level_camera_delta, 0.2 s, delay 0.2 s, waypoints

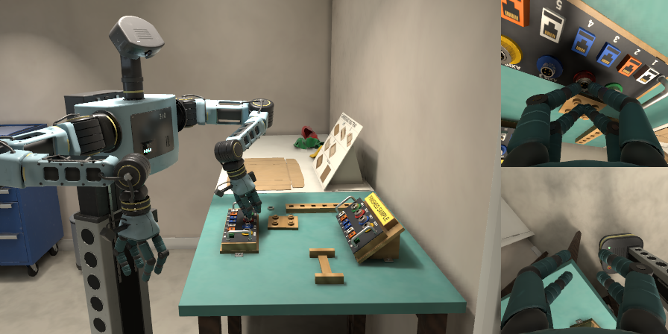R -248 450 843, 0 100 0, -85 0 53, 38, tips 18 -27 131, 19 27 131, -19 26 131, -19 -26 131. L -7 498 1302, 30 94 13, -40 1 91, 7, tips 20 12 128, 19 -12 129, -19 -5 131, -19 4 131. Base. Camera 561, -1 26 97, 100 3 0

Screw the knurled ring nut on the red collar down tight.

R501500500501500499501i500501500m500500500r500500500 L501503496500534500493t499481490i500528483m500535473r500464471 B500501500
